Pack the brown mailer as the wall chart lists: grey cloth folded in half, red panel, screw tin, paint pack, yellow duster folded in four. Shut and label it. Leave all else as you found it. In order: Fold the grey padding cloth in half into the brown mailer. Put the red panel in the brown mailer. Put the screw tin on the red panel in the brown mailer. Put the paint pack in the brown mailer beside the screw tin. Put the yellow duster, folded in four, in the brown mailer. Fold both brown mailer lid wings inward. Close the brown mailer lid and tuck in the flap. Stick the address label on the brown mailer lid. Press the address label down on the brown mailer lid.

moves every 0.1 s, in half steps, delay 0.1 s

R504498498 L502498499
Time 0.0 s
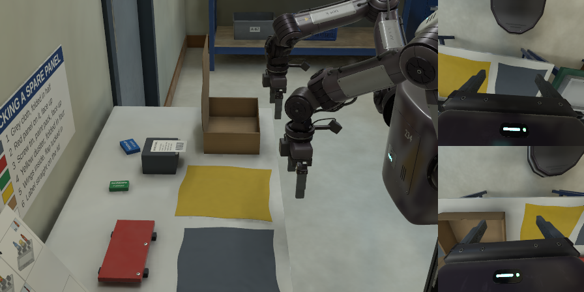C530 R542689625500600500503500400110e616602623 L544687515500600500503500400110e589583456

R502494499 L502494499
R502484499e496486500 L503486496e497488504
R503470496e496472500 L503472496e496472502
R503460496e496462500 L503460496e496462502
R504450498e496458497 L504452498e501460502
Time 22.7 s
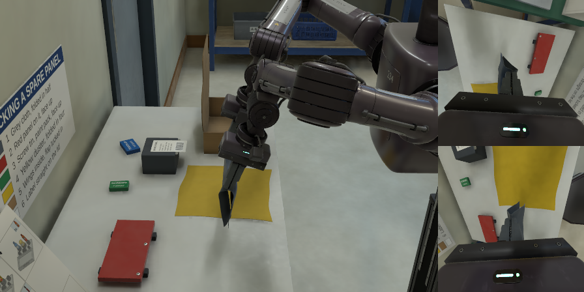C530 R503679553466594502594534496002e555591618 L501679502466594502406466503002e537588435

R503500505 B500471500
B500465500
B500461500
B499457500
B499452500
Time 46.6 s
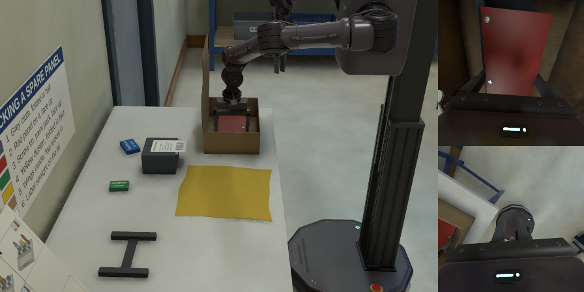C530 R559701739500600500580500561022e613615785 L509733670500600500400500505105e537625612

hold
hold
hold
hold
hold
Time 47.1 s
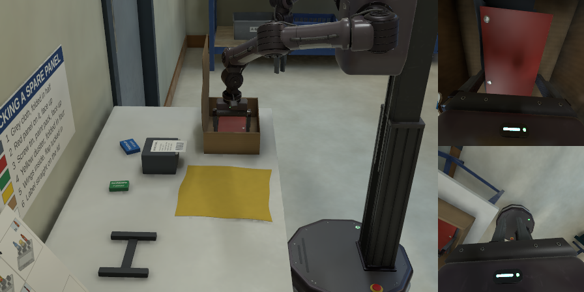C530 R559701739500600500580500561022e613615785 L509734670500600500400500505110e537625613

hold
hold
hold
L503498496
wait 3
L502468499
L502436499
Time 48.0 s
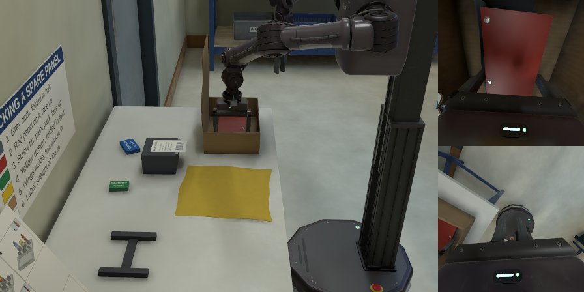C530 R559701739500600500580500561022e613615785 L509734670500600500400500505110e537625612

L503412496
L504404494500502500500
L506408484500508500500e498438477
L508420471498518501500e500440473
L510438451496532502500
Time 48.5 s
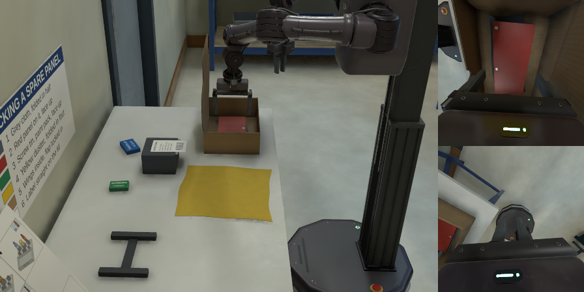C530 R559700739500600500580500561022e613615785 L509711669500600500400500508110e536611606

L514456433496544502500
L515474413495554504500
L518486400495564504500
L518492396493568503500
L518494396494570505500e526462425
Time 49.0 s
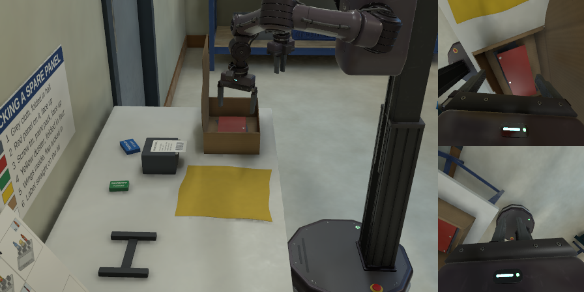C530 R559700739500600500580500561022e613615785 L512700646495600497417497556110e539597583

L519494397494570505500
L520492395494570505500
L520494395495570504500e549492403
L518494396498570505495e559520389
L516494396498570505500e575544379
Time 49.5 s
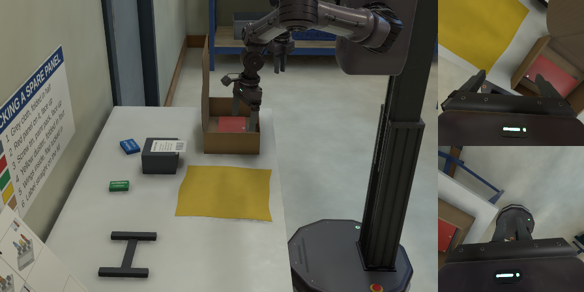C530 R559701739500600500580500561022e613615785 L517699620488599497464498593110e548591562

L517494398499568507490e592558382
L517494398501568506500e610560391
L519494397502568508488e616552415
L520494399502568508500e619548433
L518492400502568508495e612546452
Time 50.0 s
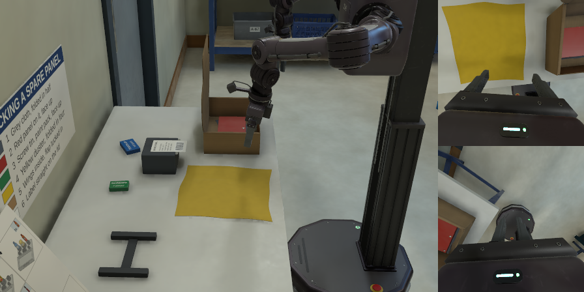C530 R559700738500600500580500561022e613615785 L521697592483598508529497596096e576605531

L519494397501568506500
L518496400503568505500
L515496417503558505500
L515496435501546506497
L509496460500530504500
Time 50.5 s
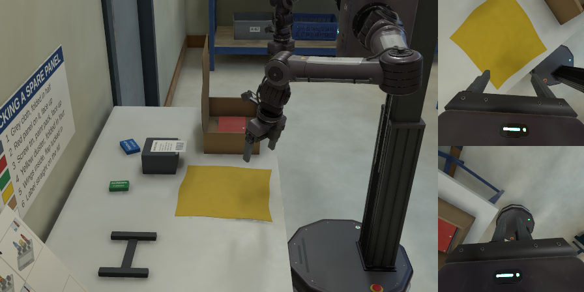C530 R559700738500600500580500561022e613615785 L525696565486597521579498561091e602616523

L506496479498516501500
hold
L502500499500502500500
hold
hold
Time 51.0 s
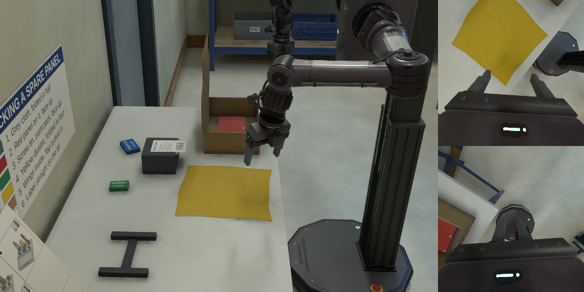C530 R559700738500600500580500561022e613615785 L526696559488597523588500548088e605617522

hold
hold
hold
L502498504
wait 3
B502502496
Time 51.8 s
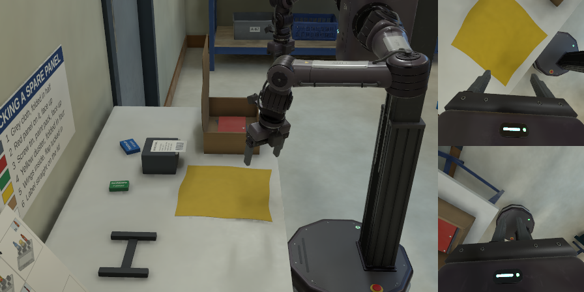C530 R559700738500600500580500561022e613615785 L526696559488597523588500548088e604617522

B507509485
B515519470
B522528455
B528534444
B533539436
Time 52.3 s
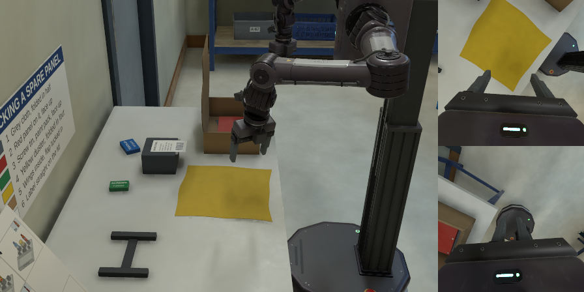C530 R561700737500600500586500552022e620615775 L509695563490597524592500538088e577617516

B535541432
B535540432
B532538436
B528533444
B522527455
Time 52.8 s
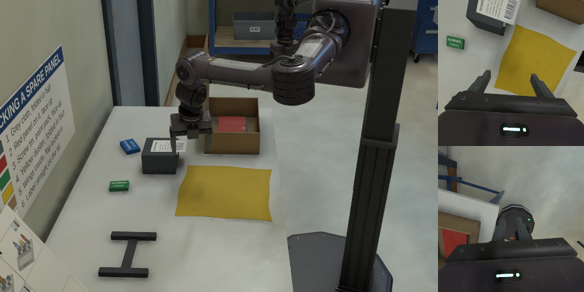C530 R563700732500600500595500530022e629615758 L472696575496597526599500516088e533617514

B516519469
B508509484
hold
hold
hold
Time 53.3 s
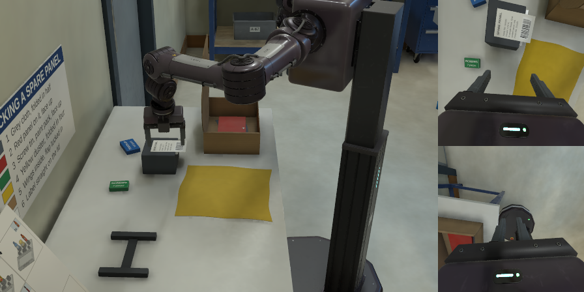C530 R563700730500600500598500521022e633616749 L457696583499597526600500506088e512617516

hold
hold
hold
hold
hold
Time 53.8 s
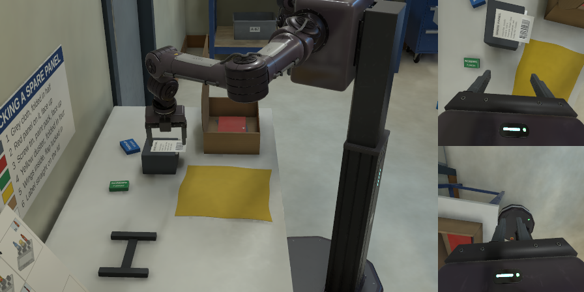C530 R564700731500600500598500521022e632615750 L457696583499597526600500506088e512617516

hold
L500498500
L489504496
L471508492500498500500
L442514495
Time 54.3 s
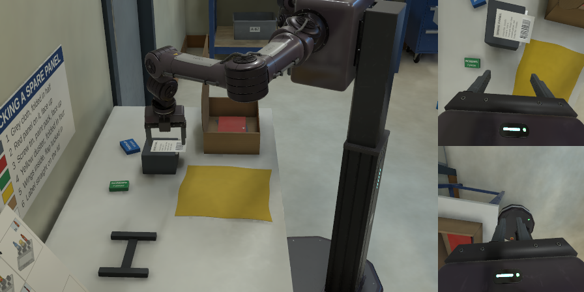C530 R564700731500600500598500521022e632615750 L456696583499597526600500506088e512617516

L414520497
L403522498
L404522500
L411524501
L421530498
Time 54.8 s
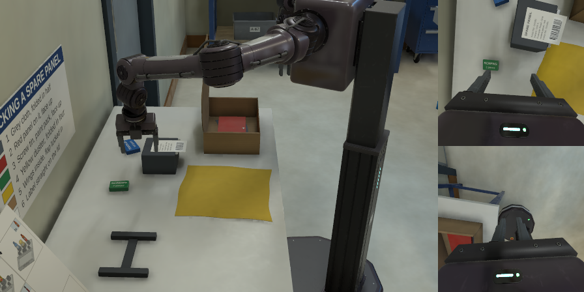C530 R564700731500600500598500521022e632615750 L431703582499597526600499507088e493611532

L439542498
L457552499
L477564498
L493570499e480526532
L500564500e486526527
